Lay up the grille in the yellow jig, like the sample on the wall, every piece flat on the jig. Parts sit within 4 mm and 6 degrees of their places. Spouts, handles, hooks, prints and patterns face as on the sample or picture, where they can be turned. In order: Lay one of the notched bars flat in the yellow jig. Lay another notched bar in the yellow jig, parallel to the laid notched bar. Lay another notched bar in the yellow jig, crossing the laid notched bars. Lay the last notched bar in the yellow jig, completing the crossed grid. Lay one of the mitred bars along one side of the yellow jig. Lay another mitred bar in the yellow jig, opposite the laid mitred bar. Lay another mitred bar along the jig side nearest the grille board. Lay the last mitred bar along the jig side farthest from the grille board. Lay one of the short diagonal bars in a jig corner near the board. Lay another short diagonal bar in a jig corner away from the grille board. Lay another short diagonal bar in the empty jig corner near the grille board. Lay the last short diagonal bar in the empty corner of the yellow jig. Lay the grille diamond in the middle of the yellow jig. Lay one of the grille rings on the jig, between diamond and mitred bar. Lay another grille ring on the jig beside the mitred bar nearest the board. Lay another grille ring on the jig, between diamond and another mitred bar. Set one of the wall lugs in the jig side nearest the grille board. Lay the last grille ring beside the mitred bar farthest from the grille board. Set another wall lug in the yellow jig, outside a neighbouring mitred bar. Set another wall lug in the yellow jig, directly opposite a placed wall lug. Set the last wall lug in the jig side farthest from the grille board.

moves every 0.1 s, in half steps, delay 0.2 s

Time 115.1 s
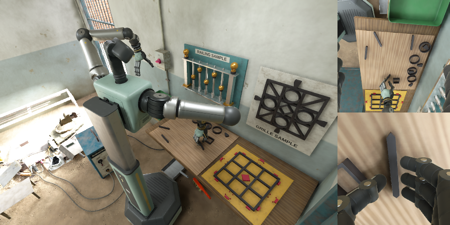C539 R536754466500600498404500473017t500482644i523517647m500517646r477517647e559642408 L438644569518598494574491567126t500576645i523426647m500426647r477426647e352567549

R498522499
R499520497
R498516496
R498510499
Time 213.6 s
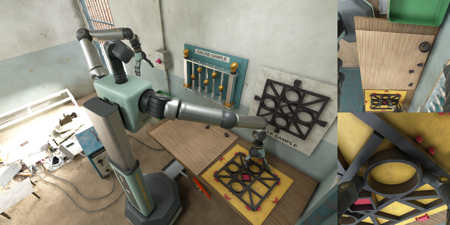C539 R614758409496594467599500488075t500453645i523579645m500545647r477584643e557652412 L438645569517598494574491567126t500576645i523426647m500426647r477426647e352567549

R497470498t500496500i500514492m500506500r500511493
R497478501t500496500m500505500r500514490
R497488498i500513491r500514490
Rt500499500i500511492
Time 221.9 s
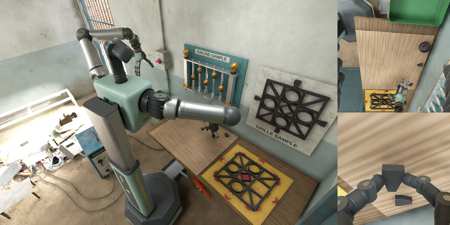C539 R563749472517598503478501598021t500479644i523579644m500518646r477584643e559642407 L438645569518598494574491567126t500576645i523426647m500426647r477426647e352567549

R515500396500564500500
R514502398500564500500
R515504401500562500500
R512508409500556500500
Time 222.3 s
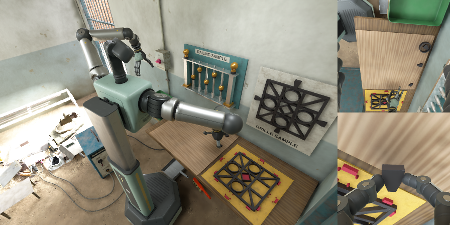C539 R566749449517598495526501596021t500479644i523578644m500518646r477584643e556639392 L438644569518598494574491567126t500576645i523426647m500426647r477426647e352567549

R511512422498548499500
R508516441497536501500
R504520460499524502500
R501522479500512500500
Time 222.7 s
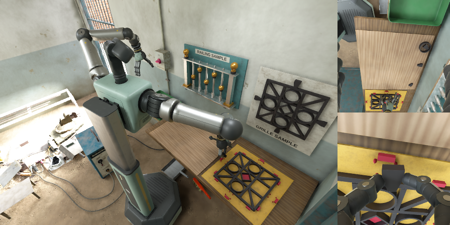C539 R569752430514598488562501579021t500479644i523578644m500518646r477584643e551636381 L438644569518598494574491567126t500576645i523426647m500426647r477426647e352567549

R500522493501504498500
R497512501
hold
hold
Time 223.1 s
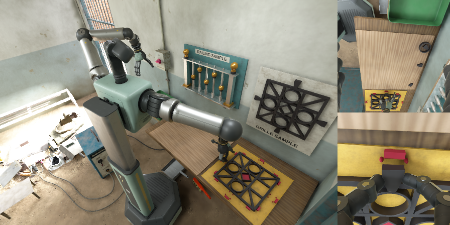C539 R570757426513598487568501573021t500479644i523578644m500518646r477584643e551637380 L438645569517598494574491567126t500576645i523426647m500426647r477426647e352567549

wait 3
R499496502
hold
hold
R497498501
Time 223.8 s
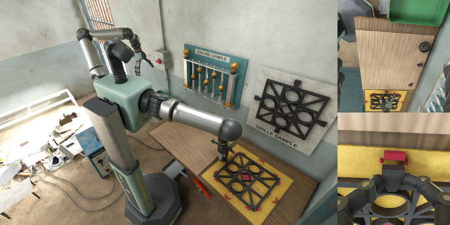C539 R570757427513598487568501573021t500479644i523578644m500518646r477584643e551637380 L438644569517598494574491567126t500576645i523426647m500426647r477426647e352567549

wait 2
R498498499500504500500
R498500499500506500500
R498502499
R498504499
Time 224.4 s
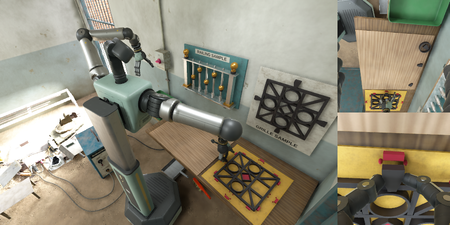C539 R570757427513598487569501573021t500479644i523578644m500518646r477584643e551637380 L438644569517598494574491567126t500576645i523426647m500426647r477426647e352567549

R498504499
R499504497
R499504497
R498504499
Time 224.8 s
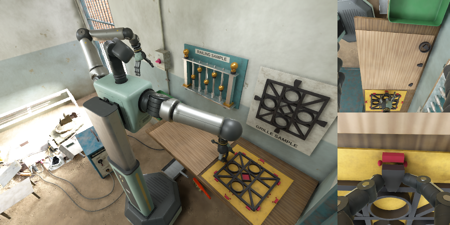C539 R570758427513598487570501572021t500479644i523578644m500518646r477584643e551638381 L438645569517598494574491567126t500576645i523426647m500426647r477426647e352567549

R497506498
R497506498
R497506501
R499506502
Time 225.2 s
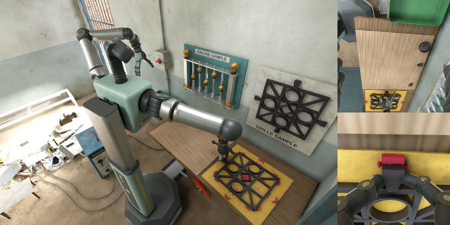C539 R570760426513598487570501572021t500479644i523578644m500518646r477584643e551638381 L438644569517598494574491567126t500576645i523426647m500426647r477426647e352567549

hold
R497500501
hold
hold
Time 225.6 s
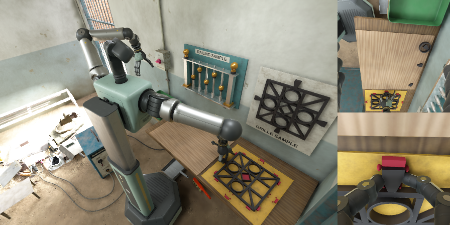C539 R570761427513598486570501572020t500479644i523578644m500518646r477584643e552639382 L438644569518598494574491567126t500576645i523426647m500426647r477426647e352567549

R498498499
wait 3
Rt500509497m500486495r500503498
Rt500502499m500497499r500501500
R497498501t500499500m500501500
hold
Rt500499500
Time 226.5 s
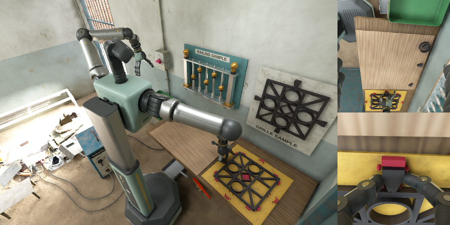C539 R570761427513598487570501572022t500479644i523578644m500519646r477584643e552639382 L438644569517598494574491567126t500576645i523426647m500426647r477426647e352567549

Rt500499500m500500499r500499501
Rt500495500i500504498m500505500r500503498
Rt500493500i500512494m500507500r500509494
Rt500493500i500514492r500508495
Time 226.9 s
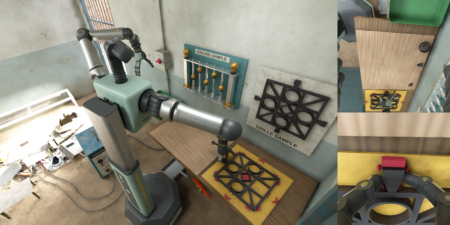C539 R570761427513598487570501572025t500477644i523578644m500520646r477585643e552639382 L438644569517598494574491567126t500576645i523426647m500426647r477426647e352567549

Rt500494500i500516490m500503500r500513491
Rt500497500i500513490r500507494
Rt500500501i500509493r500505496
R498494499i500506495r500504497
